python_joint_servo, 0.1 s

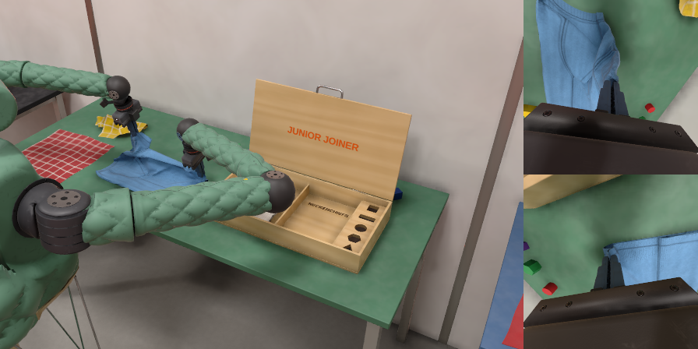R joints 84 42 -92 112 71 -81 -20, 753 -117 61, 23 1 -97, -97 -4 -23, 2. L joints 99 49 -99 117 81 -80 -19, 735 181 156, 22 0 -97, 97 4 22, 3. Torso joints 601. Base. Camera -528 -1178 1172, 70 44 -56, 53 -85 0
right.servo_j([1.472, 0.732, -1.604, 1.960, 1.242, -1.421, -0.357])
right.gripper.move(0.002)
left.servo_j([1.726, 0.851, -1.729, 2.038, 1.421, -1.404, -0.328])
left.gripper.move(0.003)
torso.move(0.601)
base.move(0.000, 0.000, 0.000)

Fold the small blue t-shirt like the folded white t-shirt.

right.servo_j([1.466, 0.744, -1.606, 1.989, 1.196, -1.403, -0.333])
right.gripper.move(0.003)
left.servo_j([1.720, 0.866, -1.737, 2.091, 1.360, -1.397, -0.282])
left.gripper.move(0.004)
